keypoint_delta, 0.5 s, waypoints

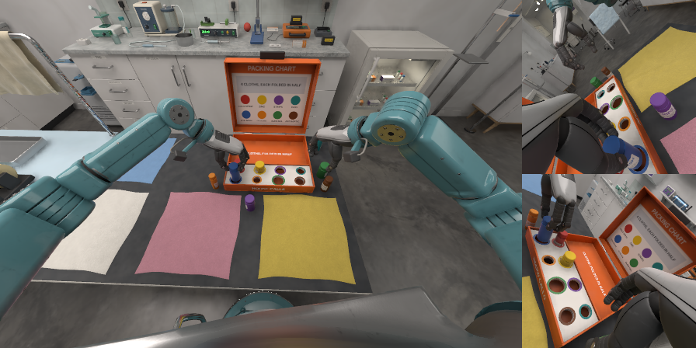R 174 372 342, 0 100 0, -47 0 88, 53, tips 15 13 124, 21 81 126, 4 81 125. L -86 420 357, 1 100 3, -99 1 -15, 24, tips 15 -26 125, 21 -65 126, 4 -65 125. Base. Head -8 52. Camera 524, 0 79 62, 100 0 0

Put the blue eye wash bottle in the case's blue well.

R500500500502500496498500504t500500500i500500500m500500500 L500514500514499502485499497t501490498i499507498m500505499 B500500500
